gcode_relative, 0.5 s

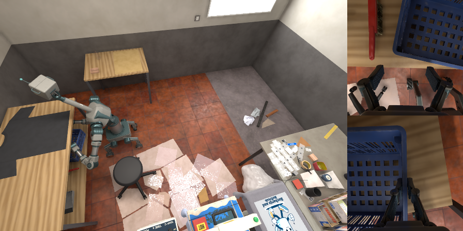R 624 -153 150, 35 -7 -93, -23 -97 -1, 10. L 511 240 195, 33 -3 -94, -7 -100 0, 96. Base. Camera -340 1180 2041, -21 -50 -84, -95 32 5

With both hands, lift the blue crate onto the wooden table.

T1 G91 G1 X-46.4 Y4.6 Z0.1 A-0.7 B0.0 C8.1 S0.1
T2 G91 G1 X1.4 Y1.3 Z-1.1 A0.2 B-0.3 C0.5 S96.0
